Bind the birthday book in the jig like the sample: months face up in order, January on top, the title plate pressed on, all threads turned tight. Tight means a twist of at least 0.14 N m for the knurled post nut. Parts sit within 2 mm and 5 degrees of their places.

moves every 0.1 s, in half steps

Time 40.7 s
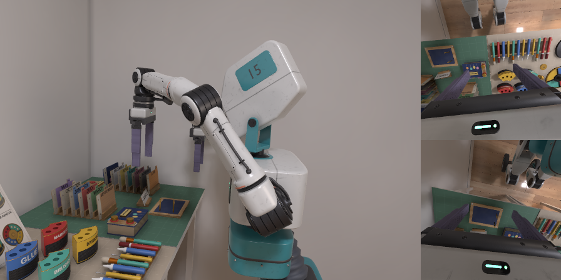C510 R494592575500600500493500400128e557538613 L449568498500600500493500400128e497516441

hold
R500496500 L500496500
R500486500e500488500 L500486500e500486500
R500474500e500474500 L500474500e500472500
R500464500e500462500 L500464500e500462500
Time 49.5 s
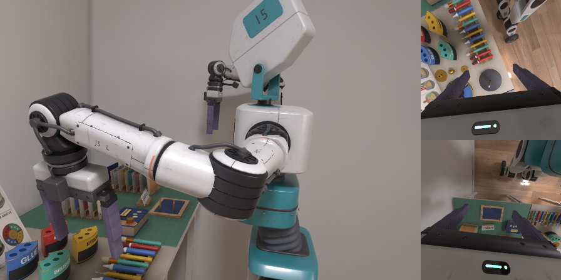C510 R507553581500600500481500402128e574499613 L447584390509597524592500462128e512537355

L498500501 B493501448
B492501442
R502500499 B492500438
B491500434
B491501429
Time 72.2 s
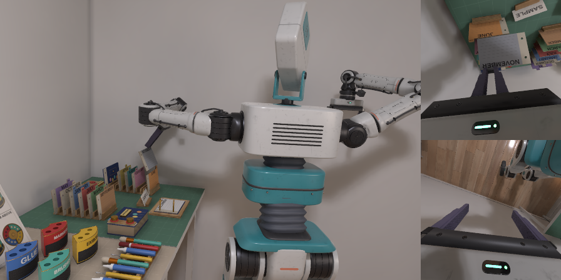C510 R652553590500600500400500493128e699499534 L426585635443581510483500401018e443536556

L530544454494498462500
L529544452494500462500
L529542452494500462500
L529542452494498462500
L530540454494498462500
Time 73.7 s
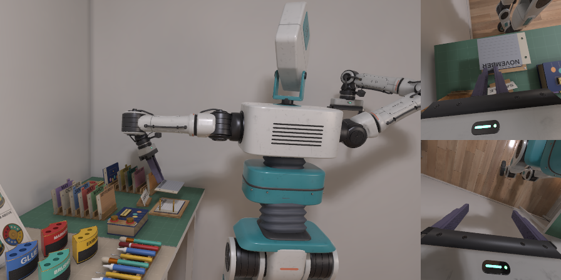C510 R652553590500600500400500493128e699499534 L451619595546588494487500401018e435542527

L509550485497500487500
L504532495
L500510497
L500500500
hold
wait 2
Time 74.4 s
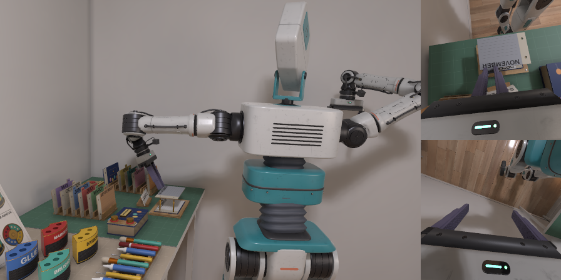C510 R651553590500600500400500493128e699499534 L452625594549587493487500401018e435543528

L500498503
hold
hold
hold
L502504499
L500510497498498501500
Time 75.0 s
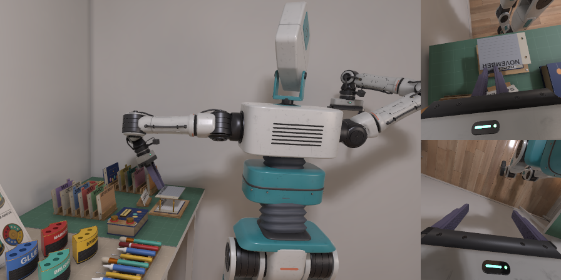C510 R652553590500600500400500493128e699499534 L452625594549587493487500401018e435543529

L499514498
L500516500
L500518500
L500516500
L500510500
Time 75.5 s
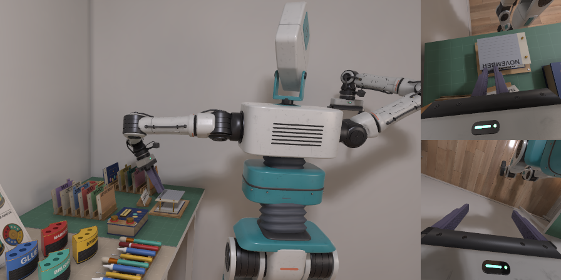C510 R651553590500600500400500493128e699499534 L452629594549587493487499401018e435544530

hold
hold
hold
L499518498e500498507
L499536498e503504513
L501540502e503508513
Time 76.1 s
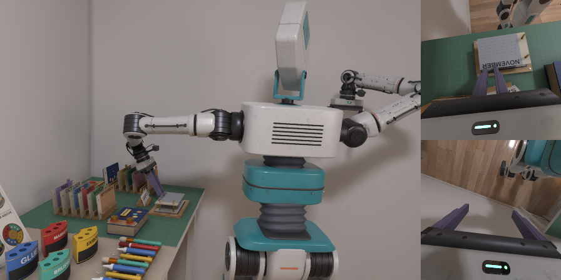C510 R652553590500600500400500493128e699498534 L452633594549587493488499401018e435545532

L503538500500500500513
L498520501
hold
L500500500
hold
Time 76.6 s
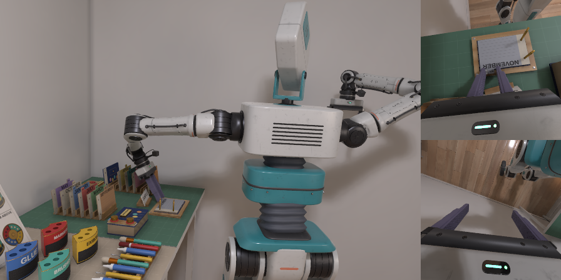C510 R652553590500600500400500493128e699499534 L452639594549587493488499401031e436546533

hold
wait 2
L500466500
L494432499501500502500
L478416494503500510500
L459418486502500519500
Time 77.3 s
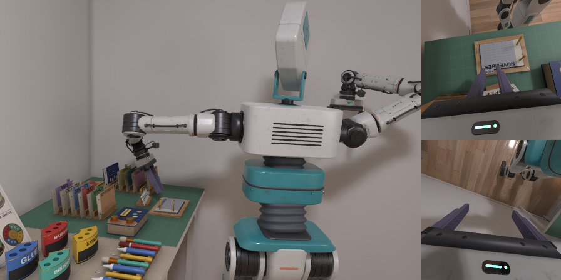C510 R652553590500600500400500493128e699499534 L450626593546589495488500401031e435542528

L440444481504502528500
L425472477504502535500
L419484476504500538500
L418488475505500536500
L419490474505502536500
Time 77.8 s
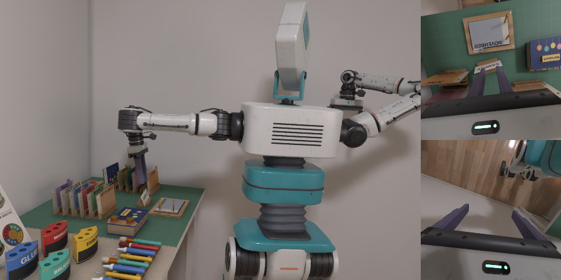C510 R652553590500600500400500493128e699499534 L430617587516599498487501401031e435538516

L419490474504502538500
L419488476504500538500
L419486476505500536500e503496465
L419484476505502536500
L419484476506502538500
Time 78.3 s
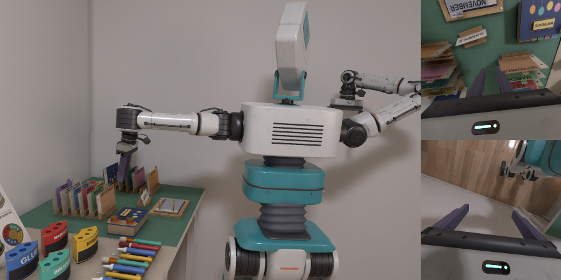C510 R652553590500600500400500493128e699499534 L407613581481598503486501401031e436535506

L419484474505500539500
L421482475505500539500
L419482476505500536500
L419482476505500536500
L421482475506502538500e507496480
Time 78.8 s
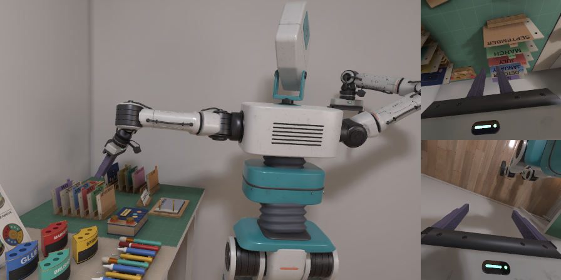C510 R652553590500600500400500493128e699499534 L384608574447585508485500401031e438532498

L422480474506502538500e507500480
L421480475506500538500
L425484477505500536500
L449510483502500526500
L475532491501500514500
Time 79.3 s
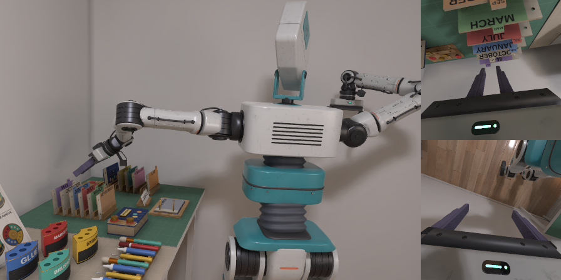C510 R652553590500600500400500493128e699499534 L365606568423563512485500401031e439532495

L490526497
hold
L500500500
hold
hold
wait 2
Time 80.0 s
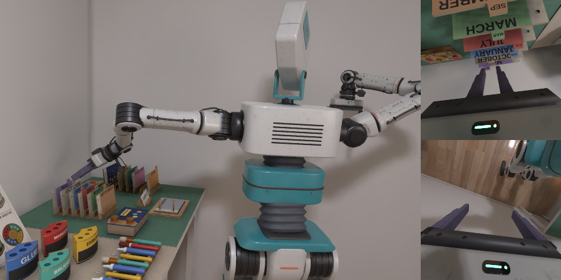C510 R651553590500600500400500493128e699499534 L364609567422561512485500401031e439532497

L496514495
L494530492
L496534495
L499528498
L499516498500498500500
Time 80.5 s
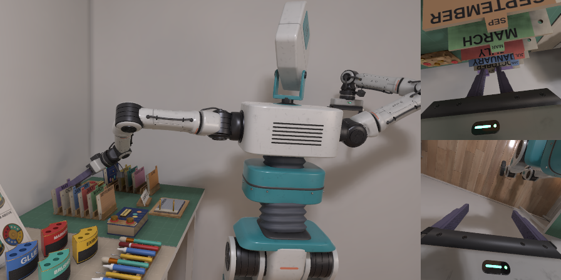C510 R651553590500600500400500493128e699499534 L363615566422561512485500401031e438533499

hold
hold
L502500499500500500469
hold
L500500500
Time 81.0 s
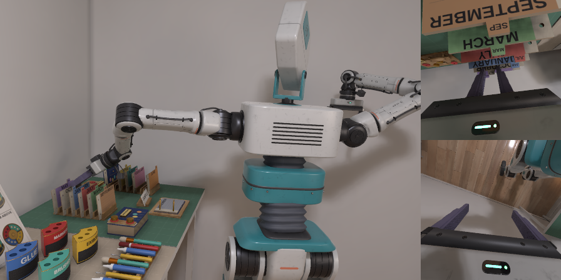C510 R652553590500600500400500493128e699499534 L363616566422561512485500401031e438533500

hold
hold
hold
hold
hold
L496472501
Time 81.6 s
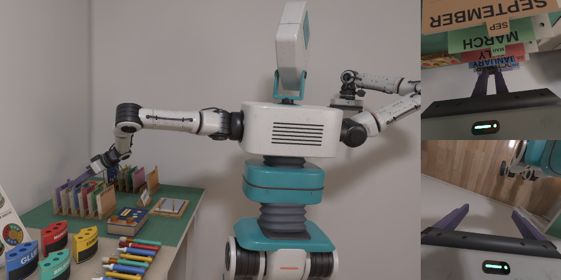C510 R651553590500600500400500493128e699498534 L363616566422561512485500401018e437533500

L491440502
L490416500
L487404500
L486398501e512494470
L485396504
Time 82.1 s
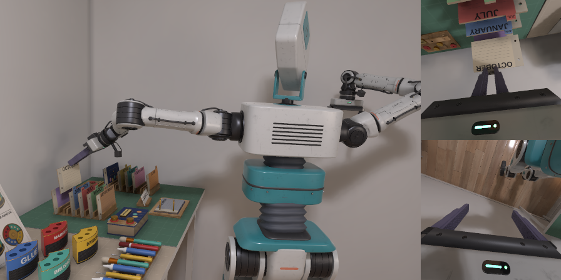C510 R652553590500600500400500493128e699499534 L360591567422562512485500401018e440530492

L488398504500500500500
L495406504499500496500
L529444511498500484500
L560486519496500472500
L576520520494500466500
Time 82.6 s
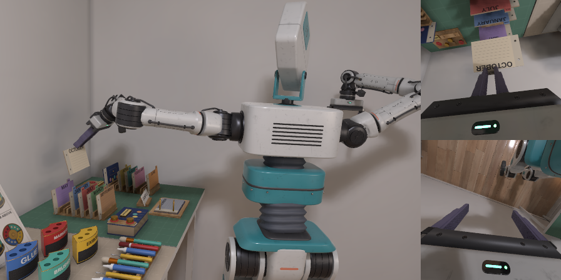C510 R652553590500600500400500493128e699499534 L367575570432573511485501401018e440530492

L580540519495500464500
L583548519495500464500
L584548521495498464500
L584548521494498462500
L583546519494500462500e489518529
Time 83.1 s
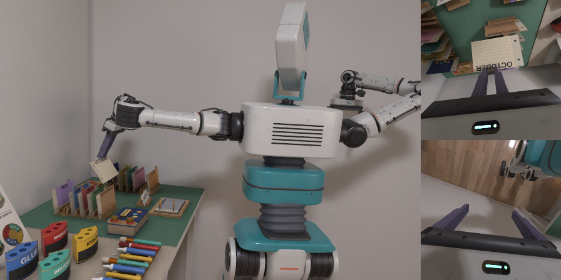C510 R652553590500600500400500493128e699499534 L391588575462592505486500401018e438531499

L585544518495500464500
L585544518495500464500
L585544518495500464500
L586542520496500462500
L586542520496500462500
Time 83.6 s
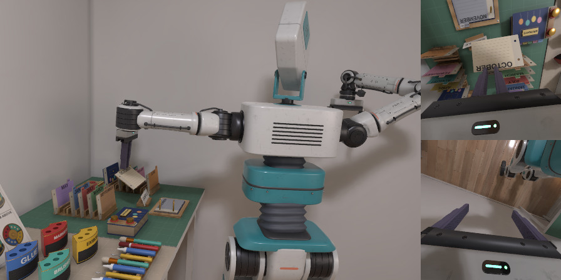C510 R652553590500600500400500493128e699499534 L414600580496600501486500401018e436534506

L585540518495500464500
L583540519495500464500
L584538521495500464500
L585538518495500464500
L585538518495498464500
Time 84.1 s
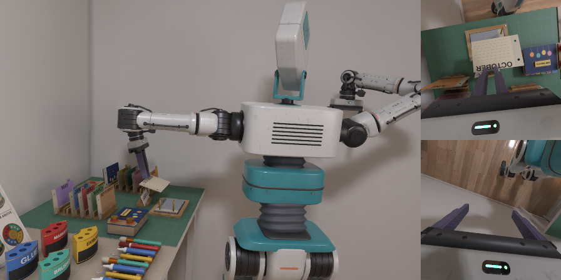C510 R651553590500600500400500493128e699499534 L436610585527596496486500401018e435537515

L583538519496498465500
L577540519497500467500
L553546513497500477500
L524548505
L506532501500500497500
